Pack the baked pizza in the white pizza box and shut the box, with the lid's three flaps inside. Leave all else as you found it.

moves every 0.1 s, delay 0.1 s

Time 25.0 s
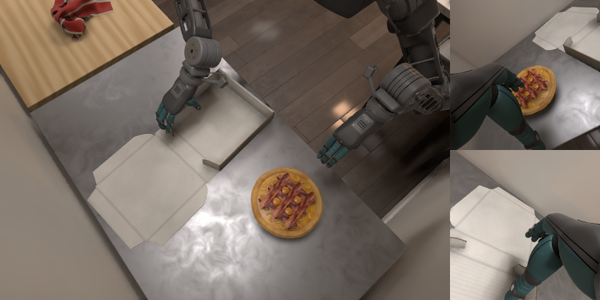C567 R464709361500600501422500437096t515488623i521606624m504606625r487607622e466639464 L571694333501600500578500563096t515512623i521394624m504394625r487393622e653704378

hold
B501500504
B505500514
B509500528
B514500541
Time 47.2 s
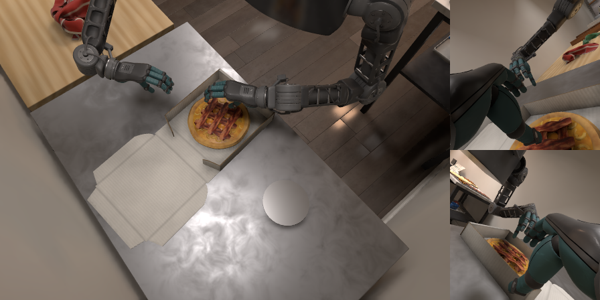C567 R441714395557581486579441481075t515502624i521591625m504592625r488592622e415672483 L490715383443581514579559481075t515499625i521408626m504408625r488408622e615725401

B518494431
B516496438
B514497447
B511498459
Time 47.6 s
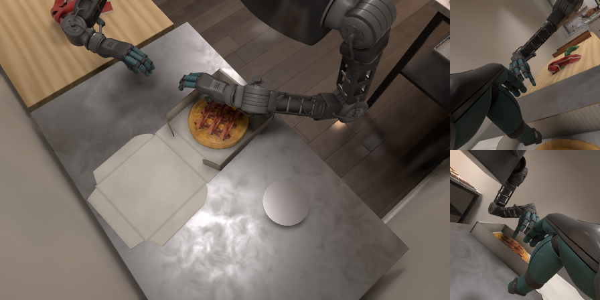C567 R427714412553581475573441466075t515502624i521591625m504592625r488592622e419672505 L472715391447581525573559466075t515499625i521408626m504408625r488408622e598725383

B507499473
B503500488
hold
hold
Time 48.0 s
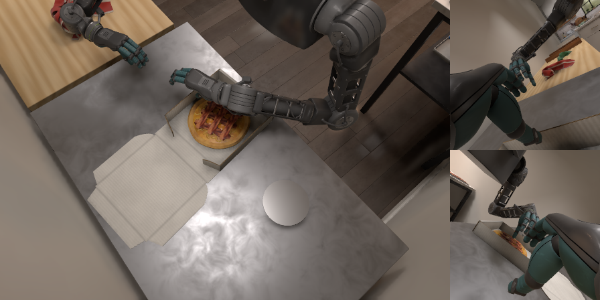C567 R423714418551581471571441461075t515502624i521591625m504592625r488592622e422672513 L467715394449581528571558461075t515499625i521408626m504408625r488408622e589725376

hold
hold
hold
hold
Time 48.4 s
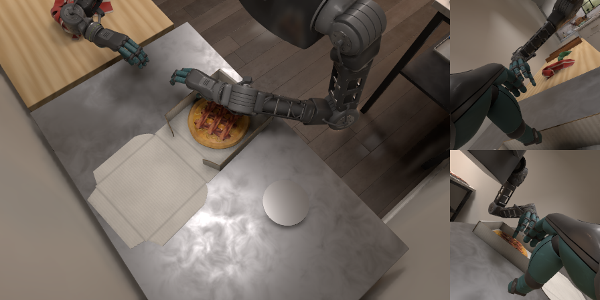C567 R423714418551581472571441461075t515502624i521591625m504592625r488592622e422672513 L467715394449581528571559461075t515499625i521408626m504408625r488408622e590725377

R502501495501501501500t500510500i500489500m500490500r500491500 L502500493499501499500t500491500i500509500m500510500r500509500
R504501489502502503500t500512500i500486500m500488500r500489500 L504501485498502497500t500489500i500511500m500512500r500512500
R508502479504503505500t500512500i500487500m500488500r500489500 L507502472496503495500t500489500i500511500m500512500r500512500
R512503471505504507500t500511500m500489500r500488500 L509503461495504493500t500490500i500511500m500512500r500512500
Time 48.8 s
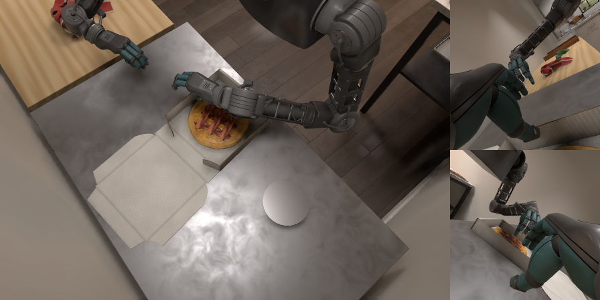C567 R424715415548583473572444458055t515511624i521580625m504582625r488583622e421672512 L468715390452583527572555458057t515490625i521418626m504418625r488418622e589725373

R514503466506505508500t500509500i500495500m500495500r500495500 L510503455494505492500t500490500i500505500m500505500r500505500e495491465
R514503464506505509500t500502500i500496500m500495500r500495500 L511503452494505491500i500506500m500505500r500505500e495490466
R514503464506505509500t500503500r500497500 L512503453494505491500t500497500e495488466
R514504464506505509500i500499500 L512504452494505491500
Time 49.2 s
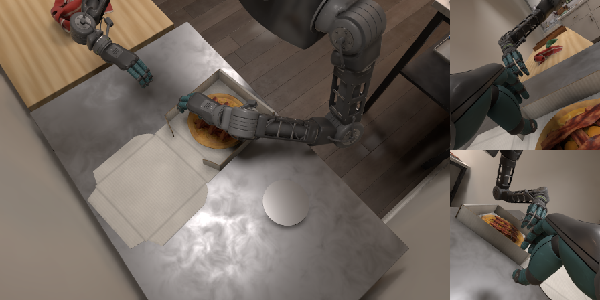C567 R430717400536591478575458449040t515519625i521573625m504574625r488575622e419674505 L473717370464591522575542449039t515480625i521426626m504426625r488426622e588721359

R515504464506506509500i500499500 L511504452493506491500t500494499i500505499m500503500
R515504464506506509500t500503499i500498500m500498499 L511504453493506491500t500499500i500501500m500501500
R514504464506505509500t499500500i500499500m501500500 L511504453494505491500i500499500
R515504464506505509500m500501500 L511505454494505491500m500499500
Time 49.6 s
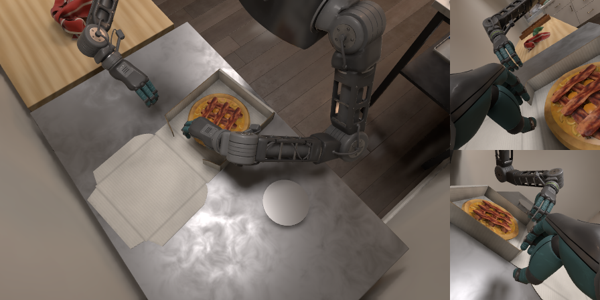C567 R435719385522596485575474439035t515522624i521572625m504572625r488573622e417676494 L479719349478596516574527439033t515477624i521430625m504429625r488427622e585715345

R515504465506505508500t500499500m500501500 L510504456493505491500
R513503468505505508500 L509504460494505492500
R509502477504504506500 L507503469496503494500
R506502486503502504500 L504502481497502496500
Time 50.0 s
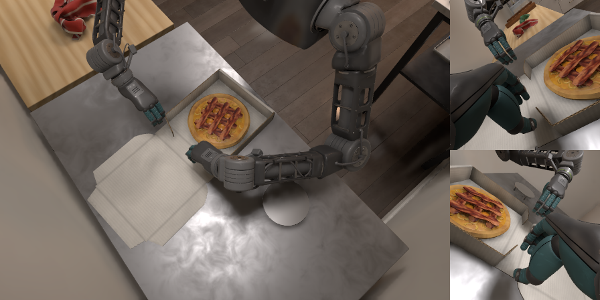C567 R440721370509599492572488432036t515521624i521572625m504573625r488573622e415675479 L483721330491599508572512432036t515478625i521428625m504428625r488427622e582707334

R503501494501501502500 L502502492
R501500498
hold
hold
R500506500 L500505500
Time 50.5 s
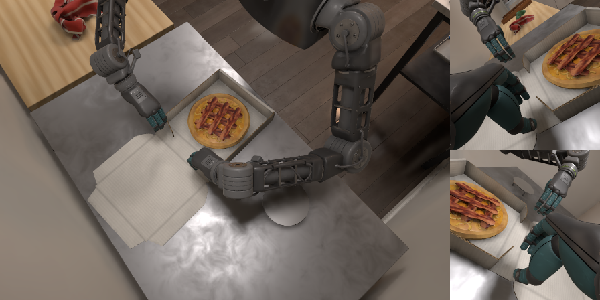C567 R441721368506600494572491431036t515521624i521572625m504573625r488573622e415675474 L484721327494600506571509431036t515478625i521428625m504428625r488427622e581705332

R501512500 L501511500
R502521501 L502520500e503507508
R504526503 L504525502
R509523507 L508522507
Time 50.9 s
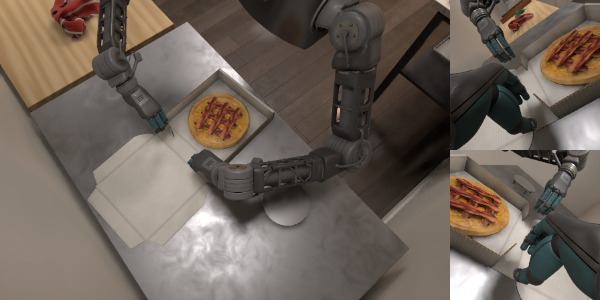C567 R442726368506600494572491431036t515521624i521572625m504573625r488573622e416677474 L484726326494600506571509431036t515478625i521428625m504428625r488427622e582707333

R513515512 L512515512
R517509517 L516508516
R518504520 L519504519
R515502522 L521502516
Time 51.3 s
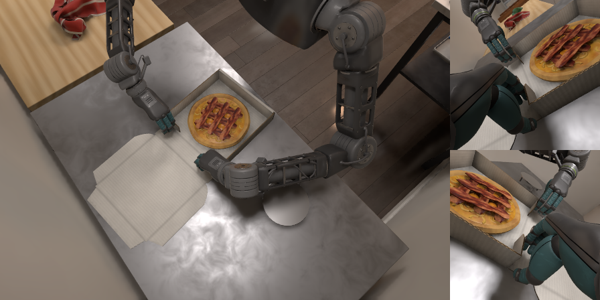C567 R447733372506600494572491431036t515521624i521572625m504573625r488573622e417679478 L489733331493600506572509431036t515478625i521428625m504428625r488427622e589709337

R510501522i500501500 L522501511
R504501521i500501500 L521501505
R500501518i501500501 L518501500i500501500
R497501512 L513500498
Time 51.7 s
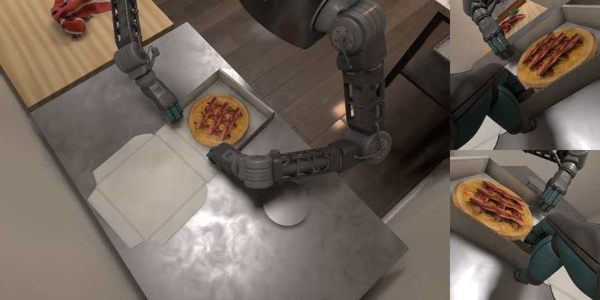C567 R451734382506600494572491431037t515521624i521573625m504573625r488573622e417678487 L498734336493600506572509431036t515478625i521427625m504428625r488427622e599708340

R496500507 L508500497
R498500503
Ri500497499m500499500
Ri499496499 Li500504500
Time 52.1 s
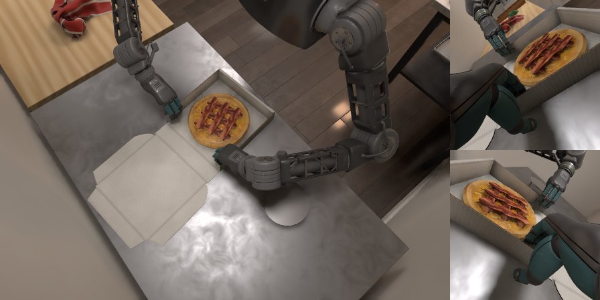C567 R451734385506600494572491431038t515522624i521575626m504574625r488573622e417678491 L502734335493600507571509431037t515478625i521425626m504427626r488427622e603707341

Ri499495499m500498500 Li500504499
R499499501 L501500499i500505499
R500495500i500494499m500497500 L500495500
R501489499i500493499 L498489501i500506499
R502480496 L495480503m500502499
R501474492499501499500t500495500i500500499m500504500r500505500 L491474507500500499500t500494500i500502500m500506500r500505500
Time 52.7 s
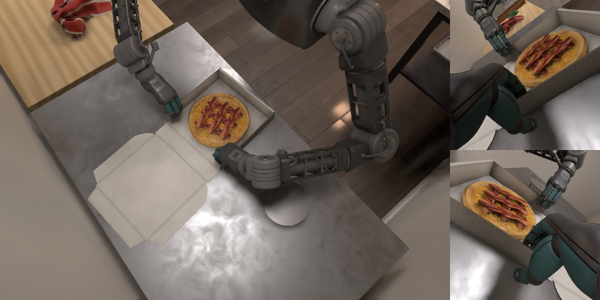C567 R451732385506600494572491431036t515521624i521573626m504572626r488573622e416677490 L502732336494600506571509431037t515478625i521426625m504427625r488427622e602707340

R493477487497502497500i500503500m500506500 L486477515501500498500i500498500m500505500
R483484483494504495500i500506500 L479484523503501497500m500501500r500505500
R471492478490506493500i500505501 L473492531504501495500t500496499i500504500m500500499e464510499
R463499474488507492500i500503500 L468497536504500494500t500499500i500504500m500502500
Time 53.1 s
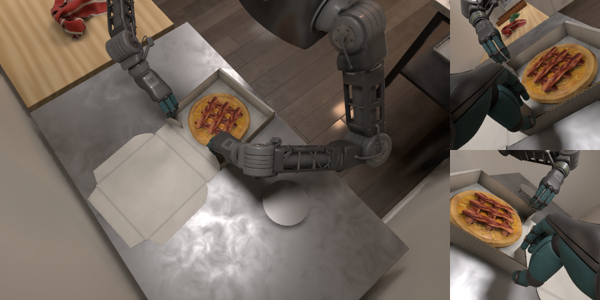C567 R448723380510599489569485429043t515517624i521574625m504577625r488577622e416675489 L496723342496600508571508430028t515473625i521427625m504432625r488432622e595707337

R459503472488507491500 L466500538504500493500i500504500
R458503472487508491500 L466501538505501493500t500499500i500500499m500500501
R459503472487508491500 L466501538505501494500t500501500i500502500m500501500
R459504473487508491500 L466501539505500494500
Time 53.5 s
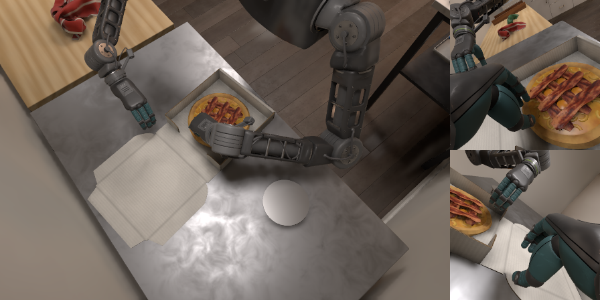C567 R432723367521593470558463427046t515517624i521577625m504577625r488578622e418682486 L483722358507599514572505430024t515472625i521432625m504433625r488433622e576711338

R459504473487508491500 L467501539504500493500m500501500
R459504473487508491500 L467501538504500493500e457503516
R460504474488508492500 L468501536505500494500
R464504477489507492500 L470501534505500495500e466496511
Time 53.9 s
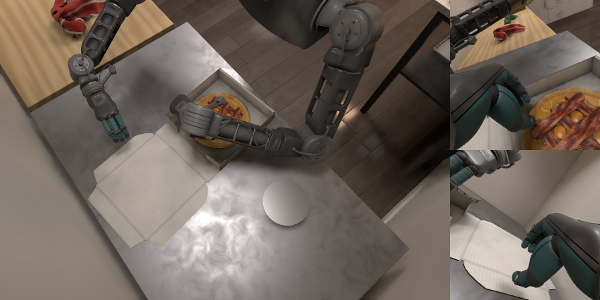C567 R414724355529581450543442431046t515517624i521577625m504577625r488578622e422690475 L469722375517596520572501430024t515473624i521433625m504434625r488433622e557712343

R473503483491505494500 L478500525503500496500e475491500
R483503488494504497500 L486500515501500498500e485493498
R492502494 L494500508501500499500
R498501499500501500500
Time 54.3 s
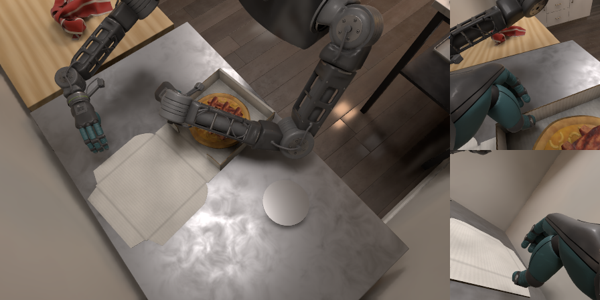C567 R402725347531571437532429436046t515517624i521577625m504577625r488578622e426693463 L459723386524594524572500430024t515473624i521433625m504434625r488433622e546710346

L500500500
hold
hold
hold
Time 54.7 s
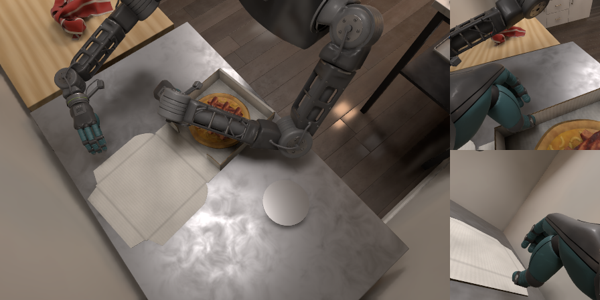C567 R402725346531571436531429436046t515517624i521577625m504577625r488578622e426693462 L458723387524594525572500430024t515473624i521433625m504434625r488433622e545710346

R501504501 L500505500
R502509501 L501510499t500499500r500502500
R502516500 L501517499t500494498i500503499m500502499
R502519500 L501521499t500498500i500502500m500502500
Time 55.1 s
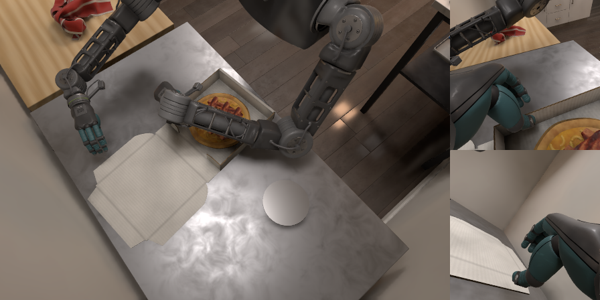C567 R402727347531571437531429436046t515517624i521577625m504577625r488578622e427693462 L458725387524594525572500430024t515473624i521433625m504434625r488433622e546710346

R502515500 L501518499t500493498i500503499m500502499
R501510500 L501512500t501487497i500506499m500503499
Lt500502500i500498500m500499500
R500501500 Lt500499500i500501500m500501500
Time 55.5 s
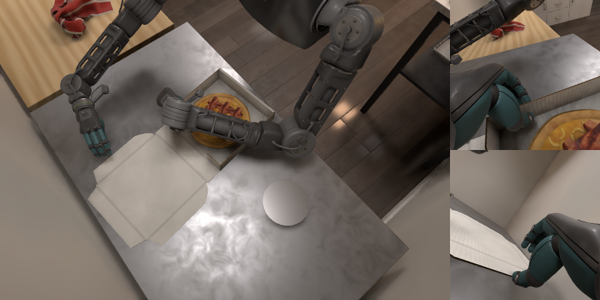C567 R403733347531571436531429436046t515517624i521577625m504577625r488578622e429695460 L459732387524594525572500430013t515465623i521437624m504437624r488435622e548712347

L499500500t499509502i500497501m500499501
Lt500500502i500502501m500504501r500505500
Li500502501
Lt500496500i500504500m500505500r500506500
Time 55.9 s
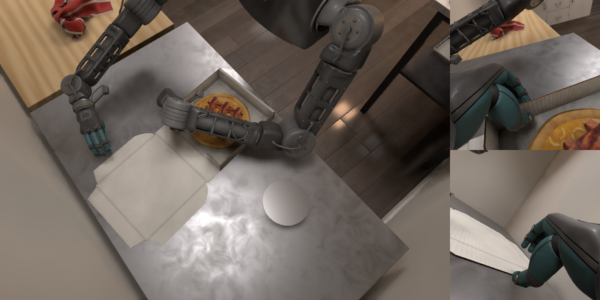C567 R403734347531571436531429436046t515517624i521577625m504577625r488578622e429695459 L459732387524594525572500430016t515468624i521436625m504437625r488436622e548712347

Lt500494500i500505500m500506500r500506500
Li500505500m500506500r500506500
Lt500496500i500505500m500506500r500506500
Lt500495500i500505500m500506500r500505500
